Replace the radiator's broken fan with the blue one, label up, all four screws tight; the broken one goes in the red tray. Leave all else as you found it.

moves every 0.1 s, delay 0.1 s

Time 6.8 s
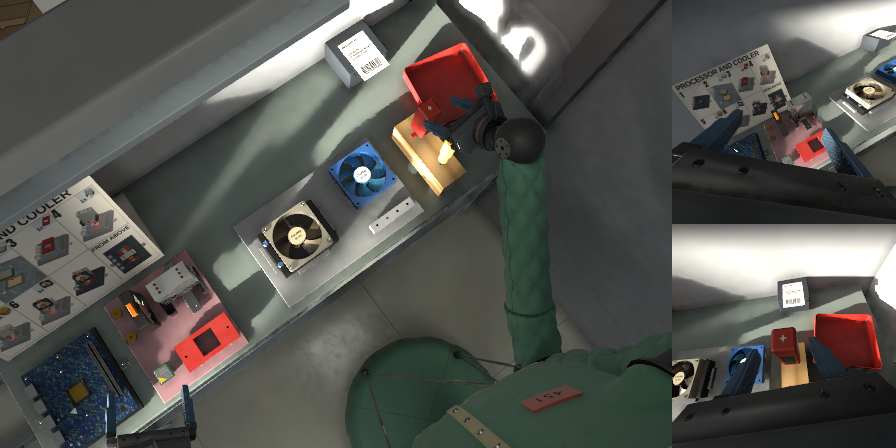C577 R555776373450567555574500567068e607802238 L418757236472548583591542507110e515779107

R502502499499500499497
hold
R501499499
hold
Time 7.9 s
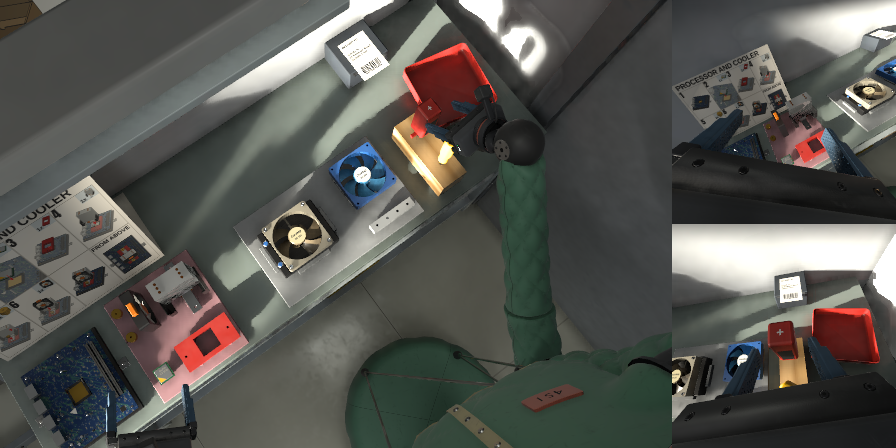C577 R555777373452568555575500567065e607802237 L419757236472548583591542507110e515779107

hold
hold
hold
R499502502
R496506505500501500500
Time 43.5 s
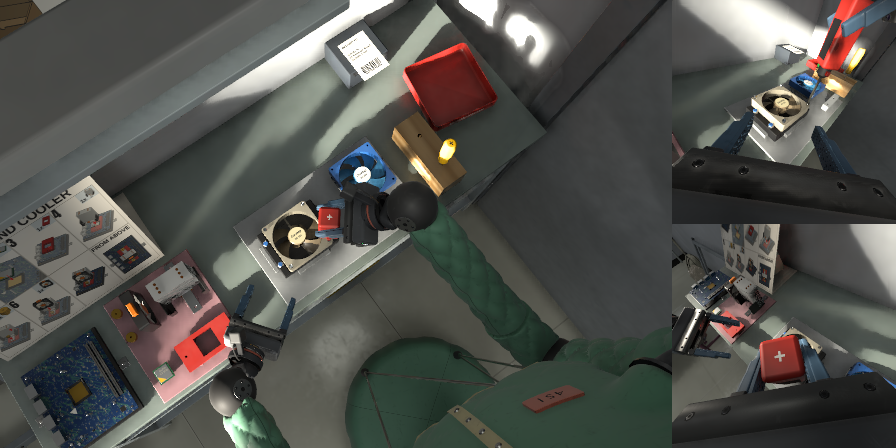C577 R492773315425566504505500600042e615803244 L467799282528538588595500470081e514790126

R500507500
hold
hold
hold
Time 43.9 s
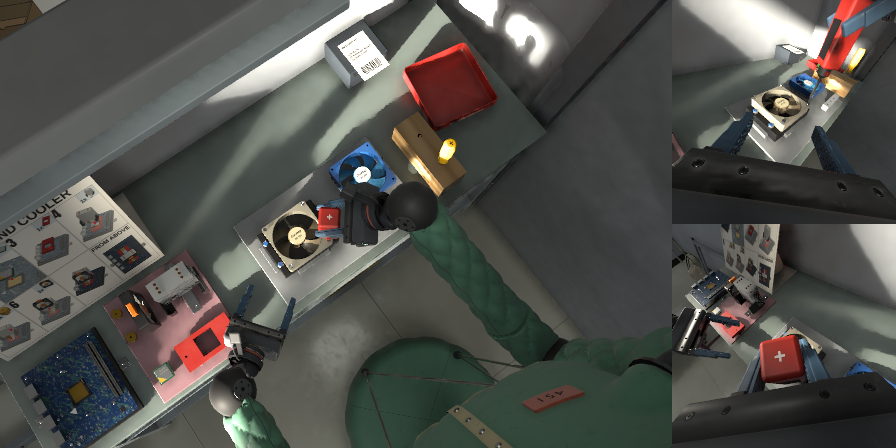C577 R492773315425567504505500600042e615803244 L467799282528538588595500470081e514790126

hold
hold
hold
hold
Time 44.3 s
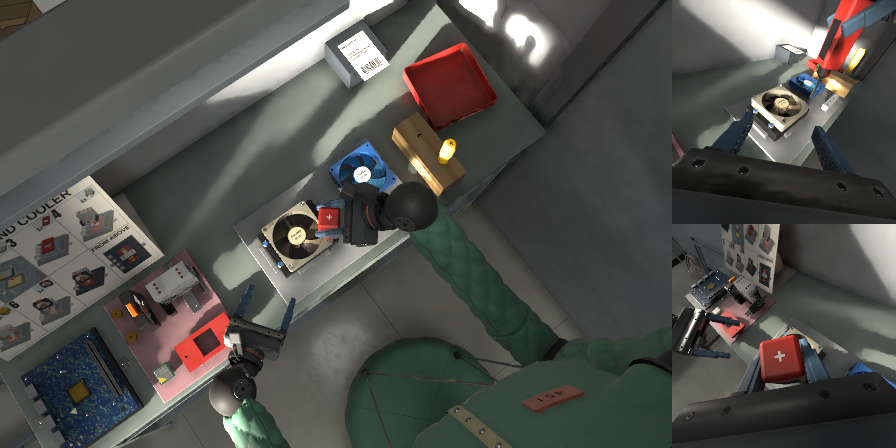C577 R492773315426567504505500600042e615803244 L467799282528538588595500470081e514790126

hold
R501500500
R501494500
R501491500
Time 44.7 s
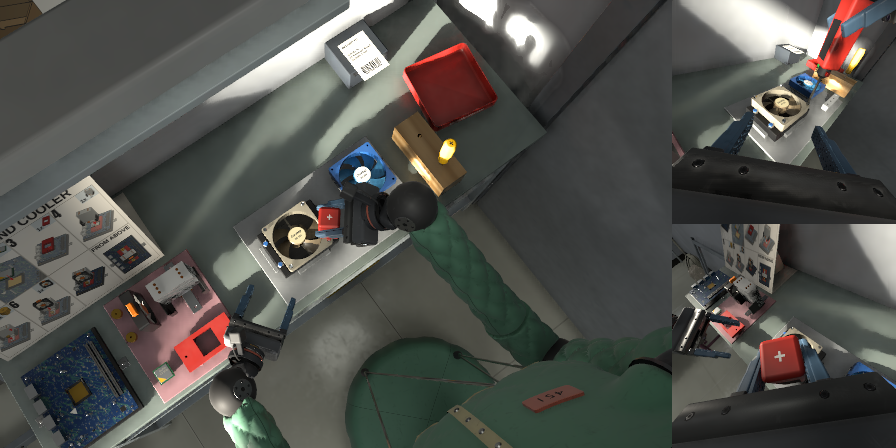C577 R492773315426567504505500600042e614803244 L467799282528538588595500470081e514790126

R504490502500501500500
R510488512500503500500e499499510
R517485523500505500500e500499515
R523484535500507500500e499499518
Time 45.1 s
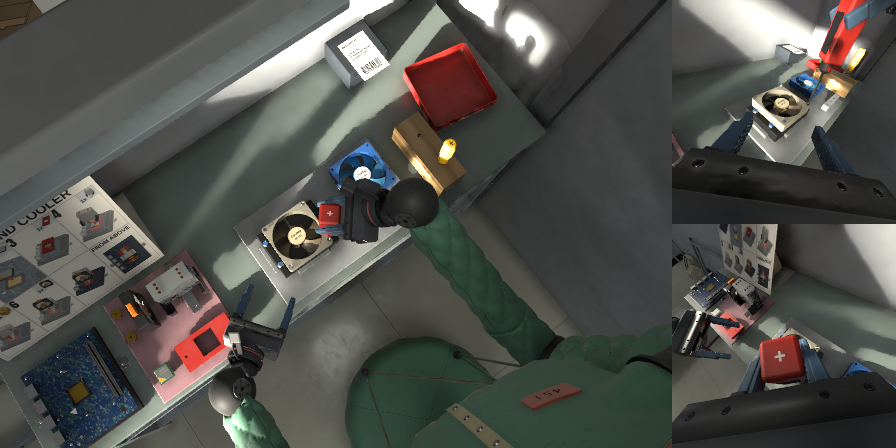C577 R493770317426567505507500600042e613803246 L467799282528538588595500470081e514790125

R527484542500509500500e499499519
R528483545500509501500e499499522
R528483545501510500500e495499519
R529483546501510500500e478499508
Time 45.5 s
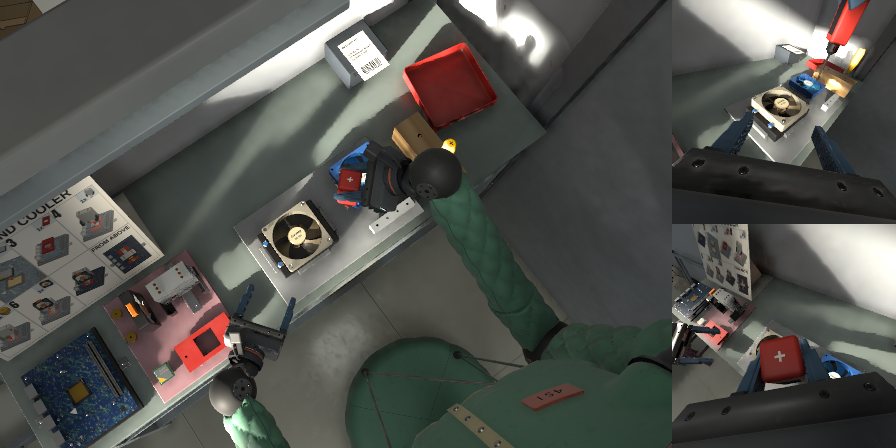C577 R505763336427567515521500598042e613802256 L467799283528538588595500470081e514790125

R530484545500510500500e475498507
R532486543500510500500e487498515
R535487541500510500500e500498520 L502499500500500501495
R541492535500510500500e509499514 L506501505499500501500
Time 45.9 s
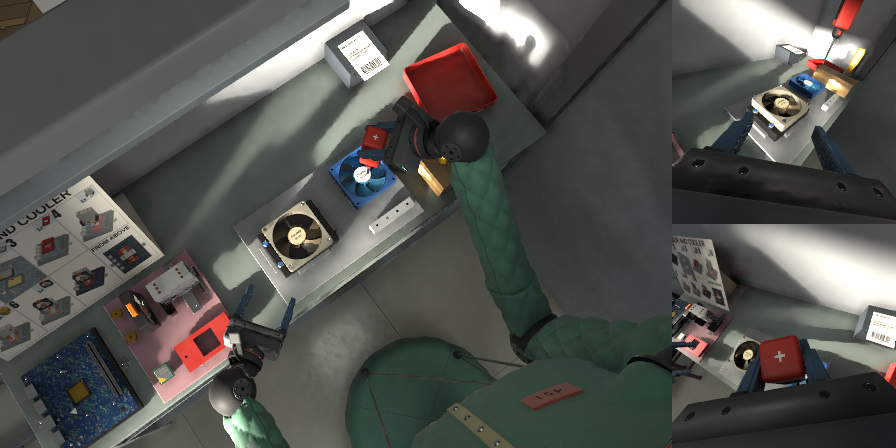C577 R515758353430567524533500595042e607802259 L467799282528538588595500470081e514790125

R546495530500510500500e514500508 L511503510497499501487
R549498527501510500500e517501505 L519507519495499501500
R550498526501510500500e517501504 L526510528493499502486
R549499525500510500500e517500505 L530512534492499503500
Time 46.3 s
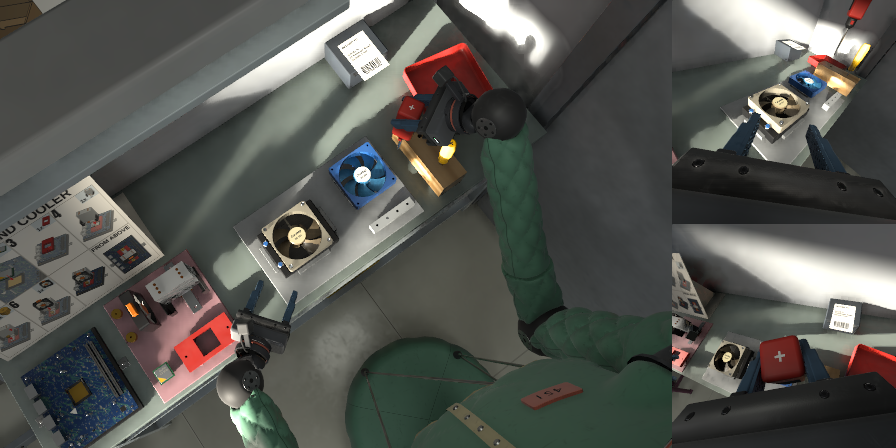C577 R534756367434567534546500589042e613802263 L471801287527542587596500470064e517791129

R550499524500510500500e517499504 L533513537491498503486
R551500516500510500500e518500497 L533514538490498503500
R551500505500510500500e519501488 L533513536490499503488
R551501493500510500500e514503476 L531512533491499503500
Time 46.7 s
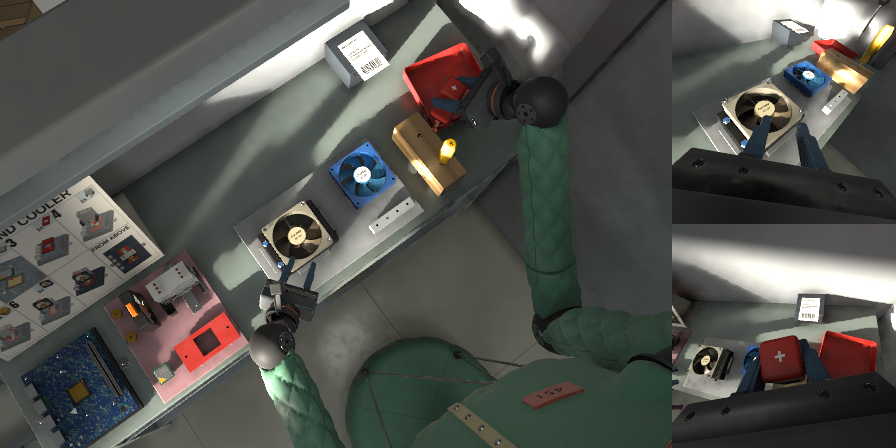C577 R554756376439567543558500581042e620802263 L484807302523553581596500473036e525797145

R551502484500510500500e493504464 L528511529492498502496
R549503479500509500500e490503461 L520508521494499502500
R545503479500509499500 L512505513496500501500
R536503484500507499500 L505502506
